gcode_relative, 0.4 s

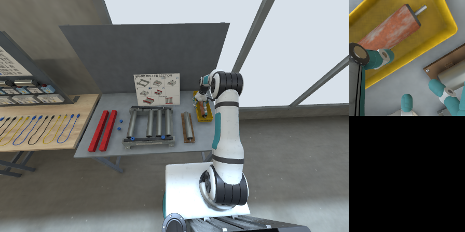R 702 -79 118, 1 0 -100, 2 100 0, 66, tips 0 -41 147, 113 -36 129, 24 33 147, -24 33 147, -112 -37 130. Base. Camera 18 182 886, 60 -3 -80, -6 -100 0

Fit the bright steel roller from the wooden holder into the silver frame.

G91 G1 X-79.9 Y60.3 Z0.6 A-0.1 B0.2 C0.5 S66.6
